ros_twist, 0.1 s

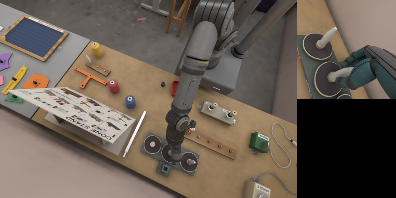R 551 24 80, -1 -2 -100, 88 48 -1, 25, tips 12 21 104, 18 58 105, 4 58 105. Base. Camera 620 -101 761, -35 -10 -93, -40 91 5

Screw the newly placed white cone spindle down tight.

twist: {linear: {x: 0.001, y: 0.004, z: 0.001}, angular: {x: 0.06, y: 0.04, z: 1.96}}
gripper: {position: 0.025}
thumb: {thumb_x: 0.000, thumb_y: 0.000, thumb_z: 0.000}
index: {index_x: 0.000, index_y: 0.000, index_z: 0.000}
middle: {middle_x: 0.000, middle_y: 0.000, middle_z: 0.000}
cmd_vel: {linear: {x: 0.000, y: 0.000}, angular: {z: 0.00}}
